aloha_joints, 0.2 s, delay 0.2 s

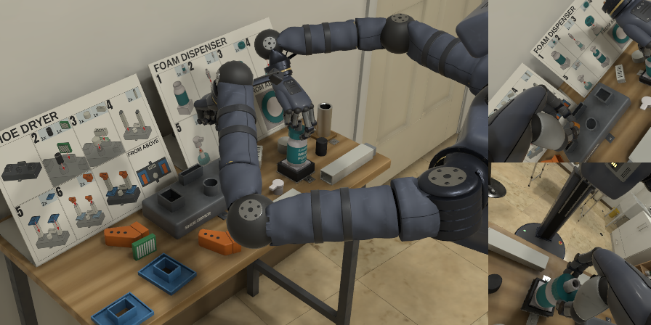R joints 92 23 -100 57 128 -104 -121, 548 -155 133, 0 0 -100, -92 39 0, 40, tips 14 19 124, 24 73 125, 6 73 125, -10 41 60, -21 40 54. L joints 79 33 -60 93 68 -79 20, 609 95 234, 0 0 -100, -83 56 0, 0, tips 15 -37 124, 16 -57 125, 6 -45 63, -10 -43 56, -22 -42 50. Torso joints 651. Camera -151 1249 1128, 43 -70 -57, -85 -52 0
[1.376, 0.573, -1.047, 1.619, 1.187, -1.382, 0.352, 0.00, 0.015, -0.037, 0.124, 0.016, -0.057, 0.125, 0.006, -0.045, 0.063, -0.010, -0.043, 0.056, -0.022, -0.042, 0.050, 1.608, 0.400, -1.740, 0.994, 2.226, -1.817, -2.120, 0.41, 0.014, 0.019, 0.124, 0.024, 0.073, 0.125, 0.006, 0.073, 0.125, -0.010, 0.041, 0.060, -0.021, 0.040, 0.054, 0.651]

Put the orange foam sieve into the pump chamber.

[1.378, 0.571, -1.043, 1.617, 1.188, -1.387, 0.351, 0.00, 0.018, -0.054, 0.118, 0.019, -0.041, 0.118, 0.006, -0.045, 0.063, -0.010, -0.044, 0.056, -0.022, -0.042, 0.050, 1.632, 0.674, -1.747, 1.325, 2.292, -1.309, -1.430, 0.26, 0.017, 0.038, 0.120, 0.023, 0.064, 0.124, 0.006, 0.065, 0.123, -0.010, 0.042, 0.057, -0.021, 0.041, 0.052, 0.649]
